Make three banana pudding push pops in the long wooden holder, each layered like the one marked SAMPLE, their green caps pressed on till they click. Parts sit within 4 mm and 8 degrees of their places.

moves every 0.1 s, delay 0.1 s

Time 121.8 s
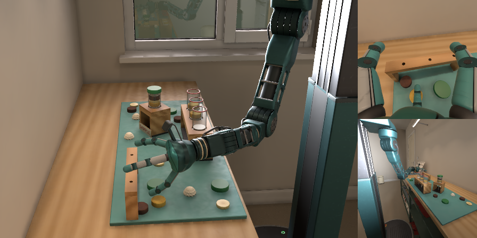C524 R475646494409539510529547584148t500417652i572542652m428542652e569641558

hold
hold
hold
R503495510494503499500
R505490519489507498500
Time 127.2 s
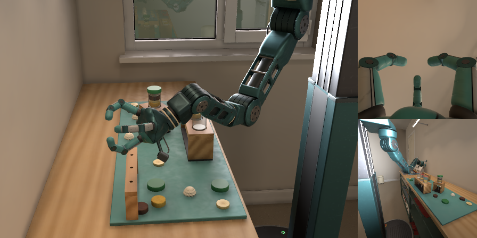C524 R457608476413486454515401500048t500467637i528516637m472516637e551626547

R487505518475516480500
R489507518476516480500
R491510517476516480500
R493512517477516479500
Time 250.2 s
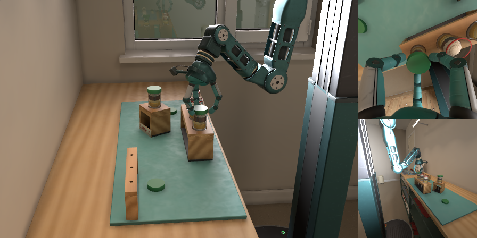C524 R519631564500600501573499568057t500463652i533519652m469518652e582614590

Rt500505500i499500500m504498500
Rt500502499i498499499m501499499
Rt500508498i491495497m508495497
Rt500513496i482490494m515492495
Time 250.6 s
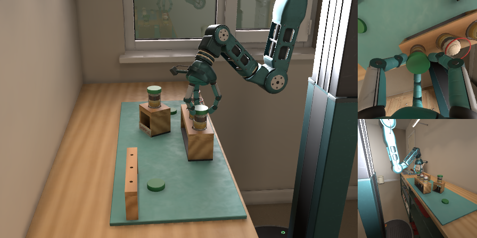C524 R519631564500600501573499568052t500466653i531518653m471517652e582614590

Rt500517494i478487491m520489492
hold
hold
R500498500
hold
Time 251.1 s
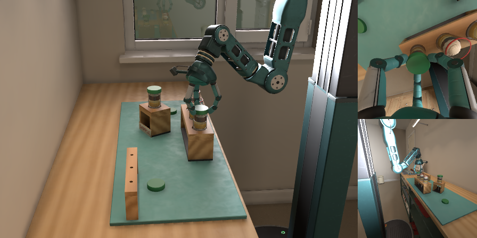C524 R519631564500600501573499568049t500468652i530517652m472516652e582614590

R499497498
R499498497
R499500498
R500502499t500512496i484490494m515492495
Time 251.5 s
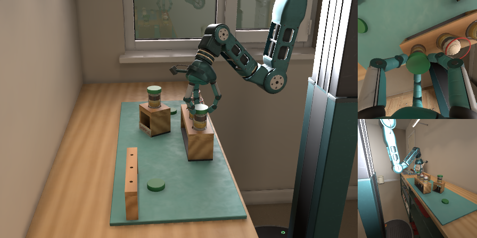C524 R519631563501600501573499568049t500468652i530517652m472516652e581614590

Rt500504499i494497499m505497499
R500501499t500499500i501500500m499500500
Rt500499500
Rt500498500i501501500m499501500
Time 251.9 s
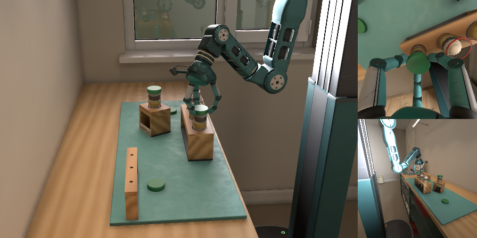C524 R519631563500600501573499568052t500466653i531518653m471517653e581614590

Rt500498500i501501500m498501500
Rt500495500i504502500m495503500
Ri504502500
hold
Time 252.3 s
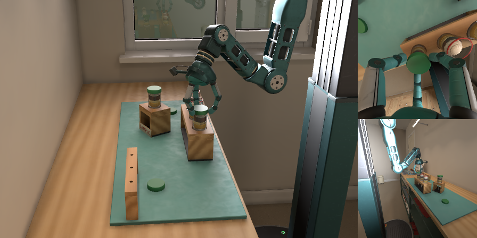C524 R519631563500600501573499568059t500462653i534520653m468519653e581614590

hold
Ri499500500
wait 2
R500489500t500498500i501500500m499501500
R498481499500499500500
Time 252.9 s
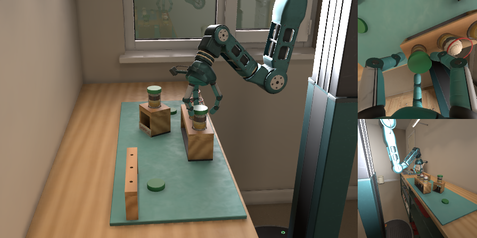C524 R519631563501600501573499568063t500461653i535520653m465520653e580614590

R491483493499497500500
R482493485500495499500
R470506473500492499500
R460516463499489500500
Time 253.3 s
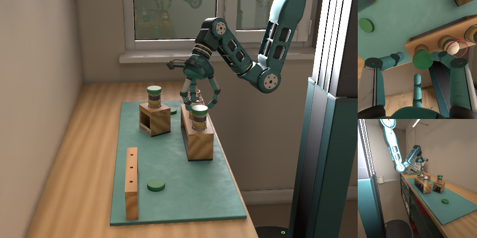C524 R514626559501600501570499572066t500459653i536521653m465520653e570612586

R458524456499487500500
R459529453499487501500
R464532452498488501500
R468534451498488501500
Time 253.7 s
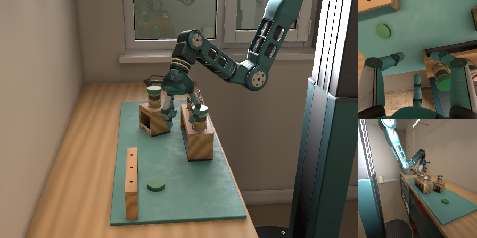C524 R497636541502600500556499583066t500459653i536521653m464521653e559606578

R474536452498489501500
R480536454499490502500
R486534460499492502500
R492531467499493502500
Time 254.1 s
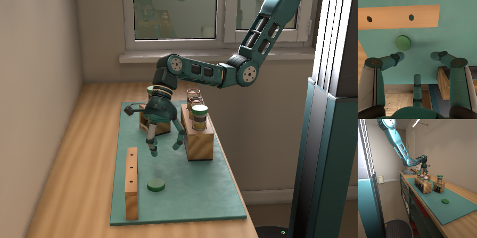C524 R486651522502600500542499591066t500459653i536521653m464521653e549599569

R496525478499495502500
R499519487
R500511494500499501500
hold
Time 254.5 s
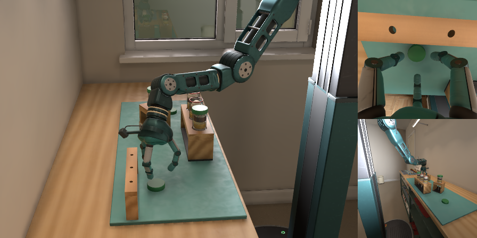C524 R485660513501600500537500593066t500459653i536521653m464521653e547595564

hold
hold
R499512501
R498524501t500503500i497498500m503499500
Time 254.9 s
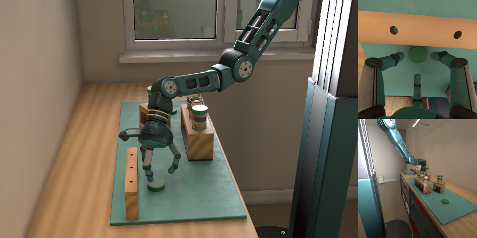C524 R484662513500600500537500593066t500459653i536521653m464521653e546595564

R499527501t500509500i492496500m507496500
R499522500t500512500i489494500m510494500
R500513500t500504499i495497499m505497499
Rt500509497i488493496m512493496
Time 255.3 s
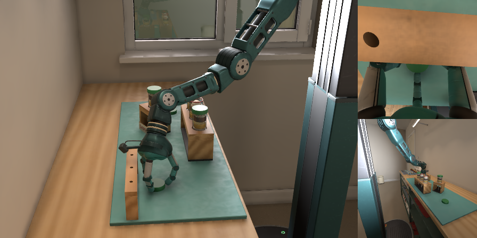C524 R484671513500600500537500593051t500467653i529517653m470517653e544593563

Rt500516494i479488491m522487491
Rt500520492i475486488m525485488
Rt500519493
hold
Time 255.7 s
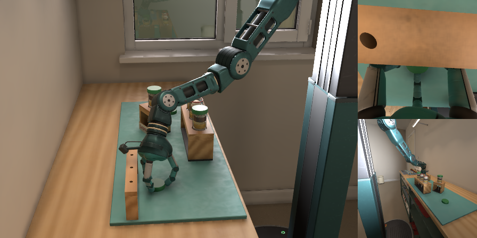C524 R484671513500600500537500593048t500468652i528516652m471517652e544593563

R501500501
R500490499
R498475498499499500500
R496456498
R496444504499501499500
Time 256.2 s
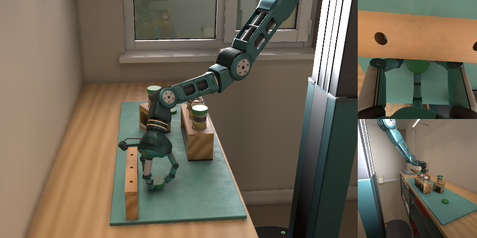C524 R483664513500600499536501593048t500469652i528516652m471517652e546595564

R496440519500505499500
R498445537501509499500
R503456553501513499500
R507466563501515499500
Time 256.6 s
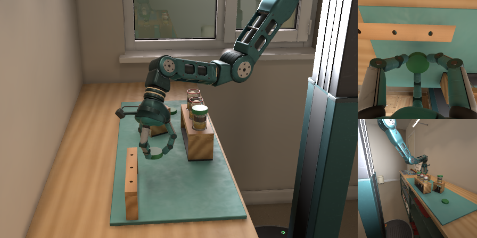C524 R482641523500600498544502590048t500469652i528516652m471517652e548599571

R513475568502517499500
R519480569502518499500
R526484568502519499500
R531485566501520499500
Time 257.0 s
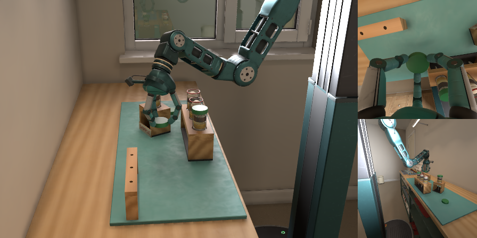C524 R489630550499600499564501576048t500469652i528516652m471517652e557606583

R537486562501521499500
R541487558501521499500
R542489551501519499500
R540491541501517498500
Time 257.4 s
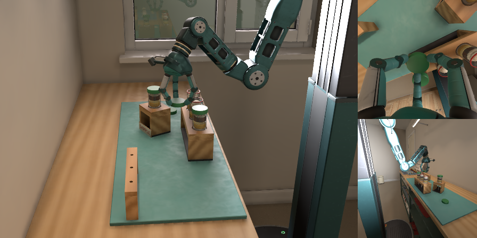C524 R504625575499600499584501555048t500469652i528516652m471517652e570612591

R532497529501513498500
R521501518501509499500
R511502508
hold
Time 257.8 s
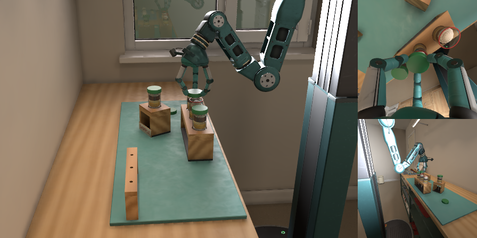C524 R516623586500600499592500540048t500469652i528516652m471517652e578614593

R500501500
hold
hold
R500502500
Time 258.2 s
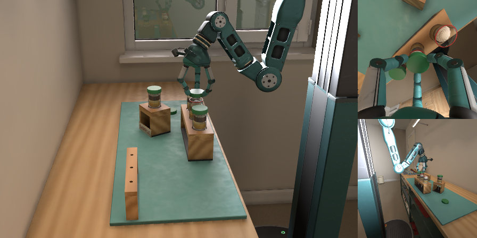C524 R517624586500600500592500540048t500469652i528516652m471517652e578614593

R500505500
R500506500500501500500i476487489
R500506500
R500506500i476487489
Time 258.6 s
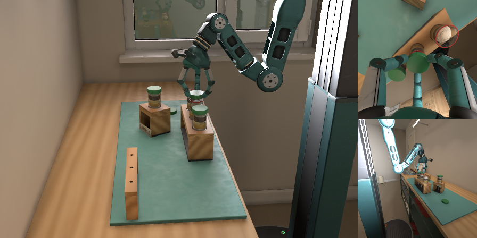C524 R517625586500600500592500539048t500469652i528516652m471517652e580614593

R500506500i476487489
R500506500i476487489
R500506500i476488489
R500506500i475488489
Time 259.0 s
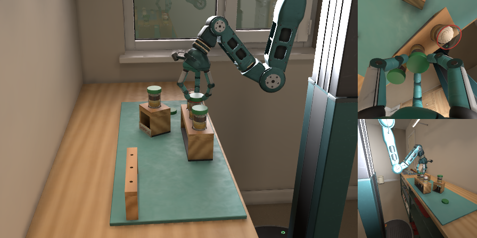C524 R517628586500600500592500539048t500469652i528516652m471517652e582614593

R500506500i475488489
R500504500i475488489
R500502500i475488489
Ri475488489
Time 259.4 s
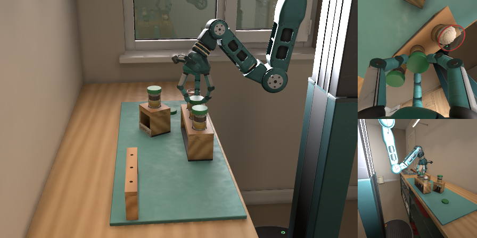C524 R517630586500600500592500539048t500469652i528516652m471517652e583614593

Ri475488489
Ri475488489
R500502500i475488489
R500504500i475488489
R500506500i475488489m525486489
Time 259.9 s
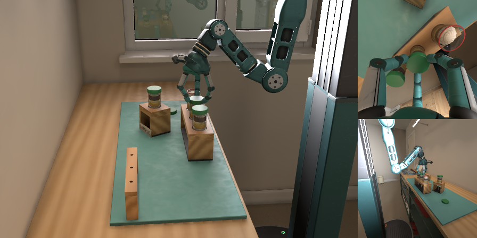C524 R517630586500600500592500539048t500469652i528516652m471517652e584614593

R500508500i475488489
R500509500i475488489
R500511500i475488489m525486489
R500513500
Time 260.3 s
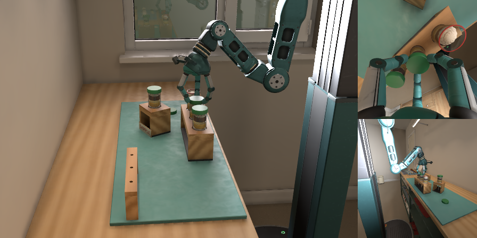C524 R517631586499600500592501539048t500469652i528516652m471517652e585615593

R500514500
R498501500500500500500
R499500500500500499500
hold
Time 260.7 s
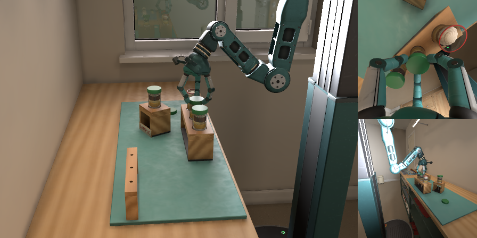C524 R516631586499600500592501539048t500469652i528516651m471517652e584615593

hold
hold
hold
hold
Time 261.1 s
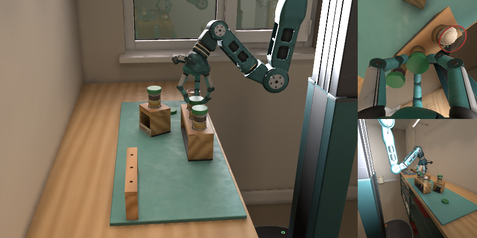C524 R516631586499600500592501539048t500469652i528516651m471517652e584615593

R501501499501499498500
R502500499
R502499500
R501499502500500499500
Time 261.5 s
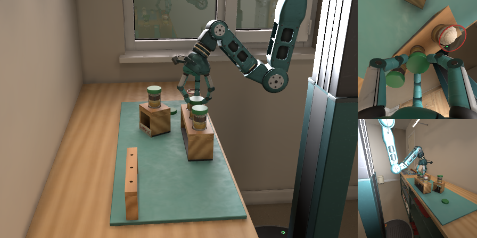C524 R517631586500600500592499540048t500469652i528516651m471517652e584615593

R501501502
R501502501t500514496i482490493m519489493
Rt500505499i494496498m507496498
Rt500499500i501500500m499500500
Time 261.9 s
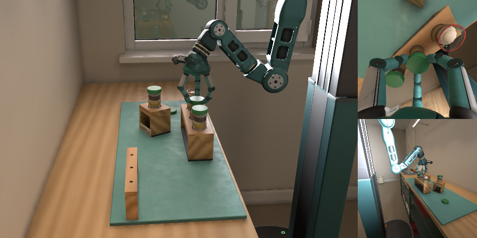C524 R517631586501600500592499540049t500468652i528516652m470517652e584615593

hold
Rt500499500i501501500m499501500
Rt500498500i502501500m499501500
R500501500t500496500i503502500m497502500
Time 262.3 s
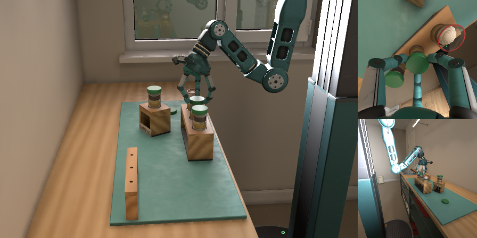C524 R517631586501600500592499540054t500465652i530517652m468518652e584615593

hold
Rm499501500
Rt500499500i502501500
Rt500499500
Rt500498500m499500500
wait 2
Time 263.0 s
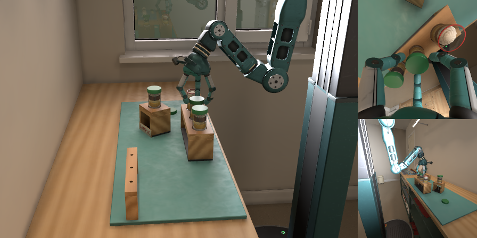C524 R517631586501600500592499540062t500460652i534519652m466520652e584615593

hold
R500489500t500498500i502501500m499501500
R497478502500501500500
R487478512499506502500
R476486525499511504500
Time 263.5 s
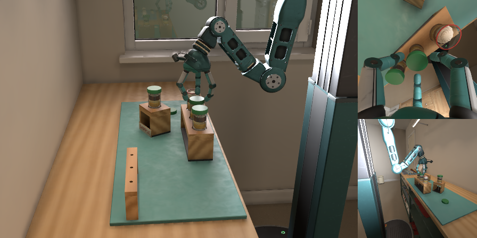C524 R516625587501600500592499539065t500459652i535520652m465520652e578614594

R467494541499517505500
R462499554499521506500
R463503562500522507500
R468506565501522508500
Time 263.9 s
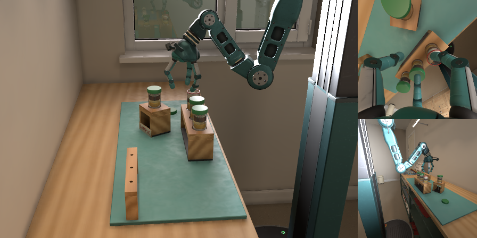C524 R502623605493600499599507514065t500458652i535520652m465520652e570612599

R475509567502521507500
R480512569503520505500
R485517569503519504500
R490524568502518502500
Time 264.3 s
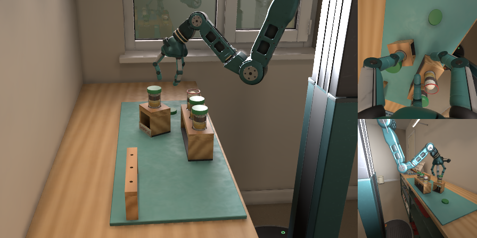C524 R492627633486599504598515485065t500458652i535520652m465520652e567610606

R495535560500515499500
R499546549499512496500
R502554530497508493500
R504556513496504491500
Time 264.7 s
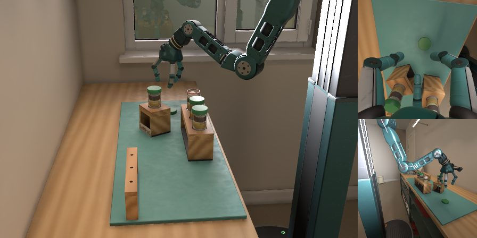C524 R491643657490599505593511465065t500458652i535520652m465520652e565608613

R504547502497501492500
R504534499498500495500
R502517498
R501506499
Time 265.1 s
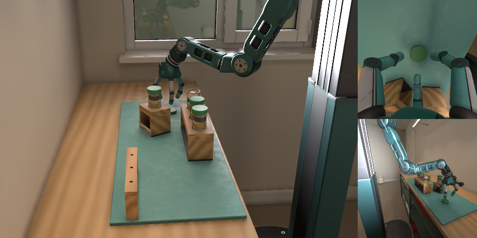C524 R493660658500600500593499463065t500458652i535520652m465520652e563607614

hold
hold
R501512500
R501524501500501500500t500502500i498499500m502499500
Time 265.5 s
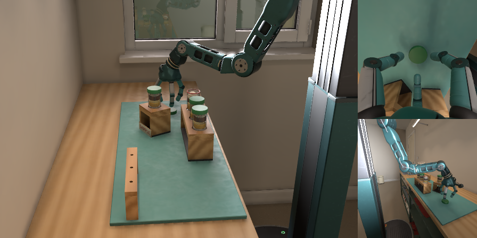C524 R493661658500600500593500463065t500458652i535520652m465520652e563607614

R501527501t500508500i494496500m507496500
R500521501t500511500i491495500m510494500
R500512500t500508500i494496500m506497500
Rt500504499i494496499m506496498
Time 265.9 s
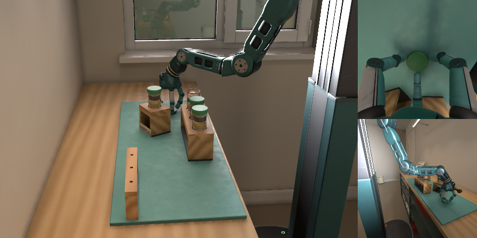C524 R493671658500600500593500463051t500466652i530517652m471517653e563607614

R501502499t500510497i485491495m515491494
Rt500518493i476486489m524486489
Ri476486489m524486489
hold
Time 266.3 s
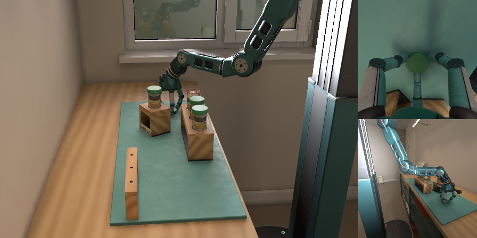C524 R493671658500600500593500463048t500468652i529517652m472516652e563607614

R500499500
R499487500501500501500
R498471501501500502500
R496453500502499504500
R497442496503498505500
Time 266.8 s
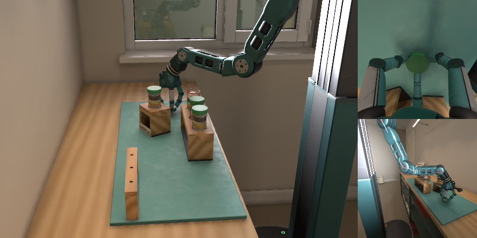C524 R492663658498600501593503463048t500468652i529517652m472516652e564608613

R500440484503496505500
R504444471501493504500
R509454458500489502500
R514463449499486499500
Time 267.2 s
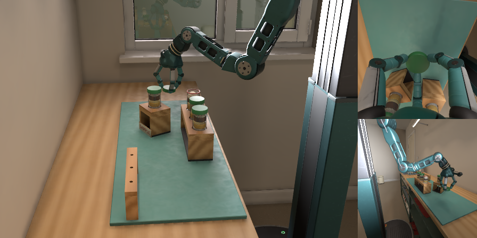C524 R493639651490599505595511470048t500468652i529517652m472516652e567610609

R518471444498483497500
R522476443498481496500
R527481443498480495500
R530484446499480495500
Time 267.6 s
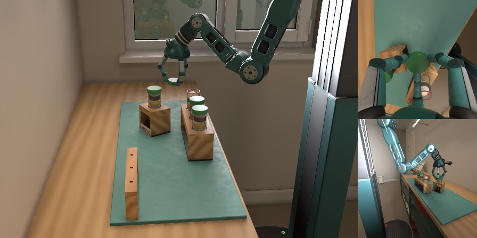C524 R501627628492600502600508494048t500468652i529517652m472516652e571612603

R531488454499482495500
R529491463499484495500
R522498474500488496500
R514502483500492497500
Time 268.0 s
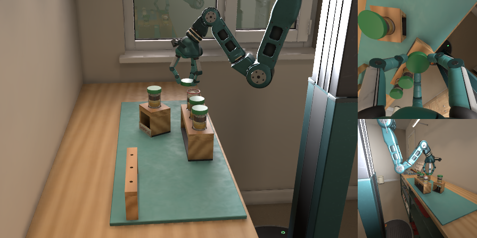C524 R513623610498600500598502518048t500468652i529517652m472516652e575613599

R507503491
R502502497499498499500
R500501500
hold
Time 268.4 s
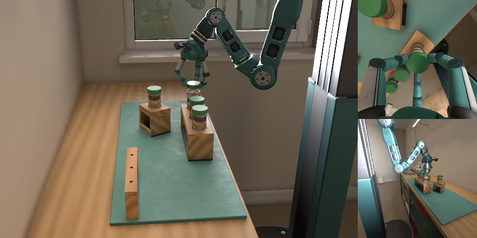C524 R515624607500600500597500523048t500468652i529517652m472516652e577613598

R500500500
R500502500
R500505500
R501506500
